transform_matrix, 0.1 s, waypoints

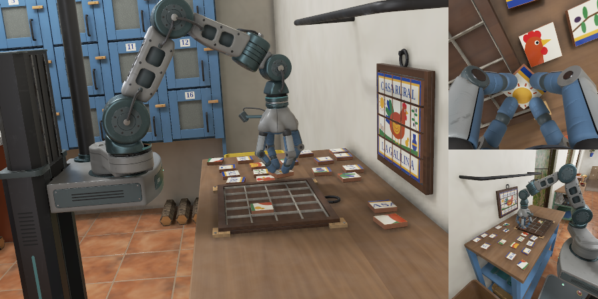R 513 -73 878, 0 0 -100, 94 35 0, 30, tips 0 -24 157, 25 0 157, 0 25 157, -24 0 157. Base. Camera 354 -1337 1224, 1 97 -22, 100 -3 -8
matrix: -0.347 0.938 0.005 0.513 0.938 0.347 -0.001 -0.073 -0.002 0.004 -1.000 0.878; gripper: 0.030; thumb: 0.000 -0.024 0.157; index: 0.025 0.000 0.157; middle: 0.000 0.025 0.157; ring: -0.024 0.000 0.157
base: 0.000 0.000 0.000

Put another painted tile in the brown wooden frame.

matrix: -0.037 0.999 -0.003 0.498 0.999 0.037 -0.001 -0.108 -0.001 -0.003 -1.000 0.875; gripper: 0.015; thumb: 0.000 -0.012 0.152; index: 0.006 0.000 0.149; middle: 0.000 0.006 0.148; ring: -0.006 0.000 0.149
